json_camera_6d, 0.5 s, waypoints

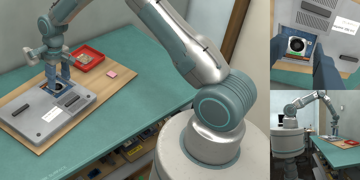R -301 -19 1369, -14 79 60, -57 43 -70, 58. Base. Camera 1818, 9 -73 -67
{"arm": {"position": [-0.301, -0.019, 1.369], "rotation": [0.809, 0.439, -0.391, -0.572, 0.435, -0.695], "gripper": 0.058}, "base": [0.000, 0.000, 0.000]}

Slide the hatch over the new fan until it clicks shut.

{"arm": {"position": [-0.249, 0.022, 1.316], "rotation": [0.815, 0.436, -0.382, -0.562, 0.432, -0.706], "gripper": 0.077}, "base": [0.000, 0.000, 0.000]}
